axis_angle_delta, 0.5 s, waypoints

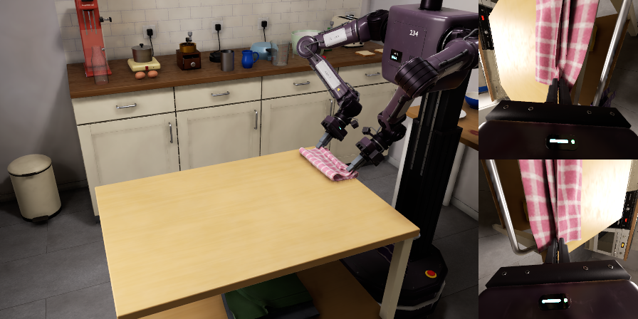R 371 -126 843, 72 10 -69, 69 0 72, 3. L 371 86 845, 72 -10 -69, -69 1 -73, 2. Base. Camera 1258 1172 1597, -33 -82 -47, -93 38 0

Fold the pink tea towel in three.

right position: 0.1 0.0 0.0; rotation: 0.15 -0.96 -0.25 0.7; gripper: 0.0
left position: 0.0 0.1 0.0; rotation: 0.60 0.22 0.77 0.1; gripper: 0.2
base: -0.1 0.0 0.0
